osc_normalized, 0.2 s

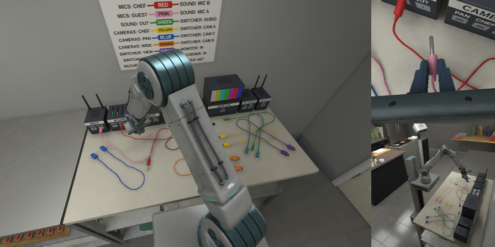R 583 272 85, 40 17 -90, 41 -91 1, 14. Base. Camera 1 135 737, 66 -13 -74, -20 -98 0

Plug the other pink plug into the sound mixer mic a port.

[-0.061, 0.335, 0.009, -0.001, -0.002, -0.156, 1.00, 0.000, 0.000, 0.000]
